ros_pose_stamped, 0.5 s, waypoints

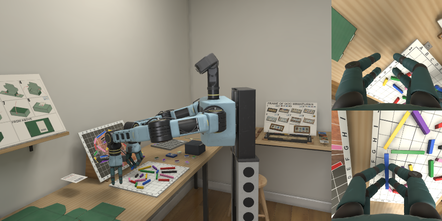R 510 -1 67, -2 -1 -100, -97 26 2, 5, tips 19 -10 131, 19 11 131, -19 11 130, -19 -10 131. L 560 205 68, 0 0 -100, 27 -96 0, 25, tips 19 21 131, 19 -21 131, -19 -21 131, -19 21 131. Base. Camera 211 1357 585, 8 -99 -15, -100 -7 -4
right_pose: {position: {x: 0.5103, y: -0.0011, z: 0.0665}, orientation: {x: 0.610, y: -0.793, z: -0.002, w: 0.010}}
right_gripper: {position: 0.0046}
right_thumb: {thumb_x: 0.0187, thumb_y: -0.0102, thumb_z: 0.1310}
right_index: {index_x: 0.0186, index_y: 0.0106, index_z: 0.1309}
right_middle: {middle_x: -0.0186, middle_y: 0.0111, middle_z: 0.1305}
right_ring: {ring_x: -0.0186, ring_y: -0.0099, ring_z: 0.1307}
left_pose: {position: {x: 0.5596, y: 0.2045, z: 0.0676}, orientation: {x: -0.991, y: -0.135, z: -0.002, w: 0.000}}
left_gripper: {position: 0.0252}
left_thumb: {thumb_x: 0.0185, thumb_y: 0.0209, thumb_z: 0.1307}
left_index: {index_x: 0.0186, index_y: -0.0205, index_z: 0.1308}
left_middle: {middle_x: -0.0186, middle_y: -0.0206, middle_z: 0.1309}
left_ring: {ring_x: -0.0186, ring_y: 0.0206, ring_z: 0.1307}
base: {forward: 0.0000, left: 0.0000, turn_left: 0.000}

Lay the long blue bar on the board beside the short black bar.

right_pose: {position: {x: 0.5208, y: 0.0197, z: 0.0385}, orientation: {x: 0.615, y: -0.789, z: 0.002, w: 0.002}}
right_gripper: {position: 0.0000}
right_thumb: {thumb_x: 0.0187, thumb_y: -0.0053, thumb_z: 0.1290}
right_index: {index_x: 0.0186, index_y: 0.0018, index_z: 0.1270}
right_middle: {middle_x: -0.0186, middle_y: 0.0037, middle_z: 0.1275}
right_ring: {ring_x: -0.0186, ring_y: -0.0029, ring_z: 0.1276}
left_pose: {position: {x: 0.5595, y: 0.2035, z: 0.0680}, orientation: {x: -0.990, y: -0.141, z: 0.001, w: 0.002}}
left_gripper: {position: 0.0254}
left_index: {index_x: 0.0186, index_y: -0.0213, index_z: 0.1308}
left_middle: {middle_x: -0.0186, middle_y: -0.0214, middle_z: 0.1309}
left_ring: {ring_x: -0.0186, ring_y: 0.0207, ring_z: 0.1306}
base: {forward: 0.0001, left: 0.0003, turn_left: 0.001}
